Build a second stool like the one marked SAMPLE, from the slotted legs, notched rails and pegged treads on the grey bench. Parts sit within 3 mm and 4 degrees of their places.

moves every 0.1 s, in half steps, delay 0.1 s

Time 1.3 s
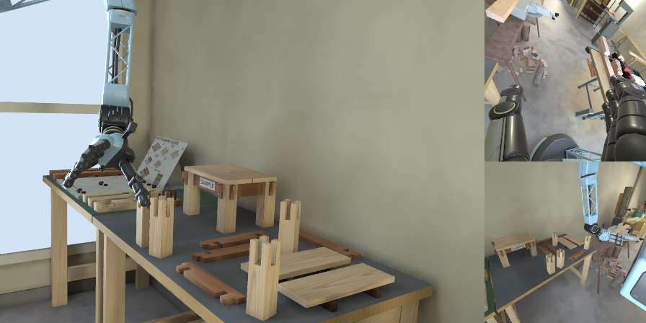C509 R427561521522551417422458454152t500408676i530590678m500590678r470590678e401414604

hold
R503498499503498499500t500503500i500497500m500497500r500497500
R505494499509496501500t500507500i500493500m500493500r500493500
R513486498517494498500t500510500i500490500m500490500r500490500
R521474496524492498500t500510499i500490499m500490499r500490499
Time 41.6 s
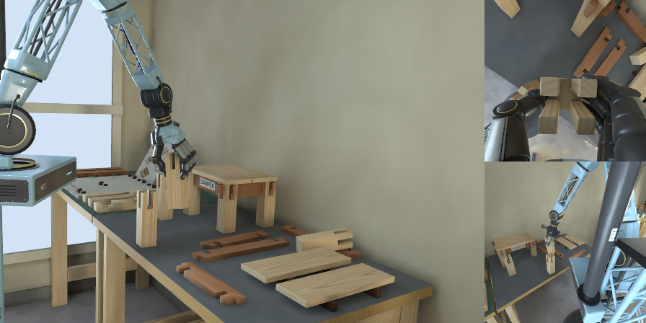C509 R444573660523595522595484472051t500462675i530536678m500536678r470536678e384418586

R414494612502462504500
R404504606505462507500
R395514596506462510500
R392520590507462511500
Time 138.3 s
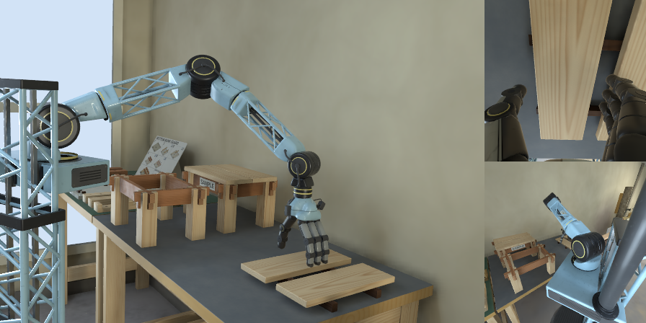C509 R554625607501600499558499418146t500414676i530583678m500583678r470584678e468491650

R500536500
R500528500
R500514500
hold
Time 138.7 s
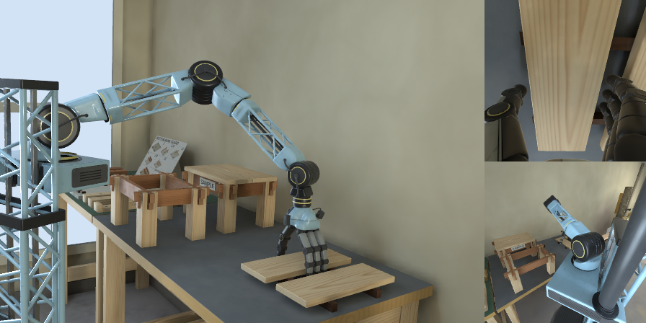C509 R554632607501600499557498418146t500414676i530583678m500583678r470584678e469496650

R499500502
hold
hold
Rt500504500i500497500m500497500r500497500
Rt500507500i500494500m500494500r500494500
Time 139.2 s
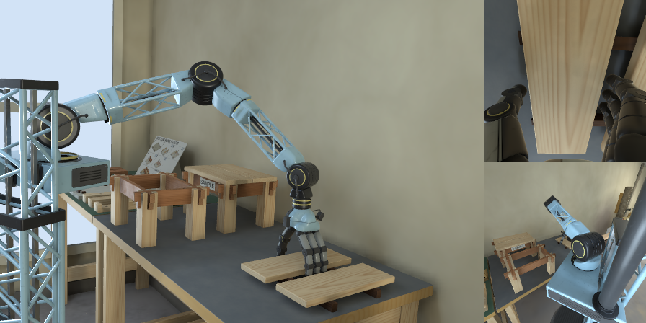C509 R554632607501600499557498418144t500415676i530583678m500582679r470583679e469496650

Rt500510500i500491500m500491500r500491500
Rt500510499i500490499m500490499r500490499
Ri500489499m500490499r500490499
Rt500506500i500501500m500501500r500496500
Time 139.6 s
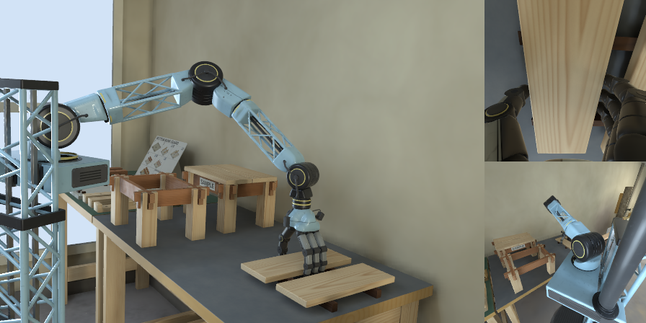C509 R554632607501600499557498418125t500424676i530573678m500573678r470573678e469496650

Rt500505502i500497501m500497501
Rt500518504i500491502m500491502r500493502
Rt500528504i500484502m500484502r500486502
Rr500486502
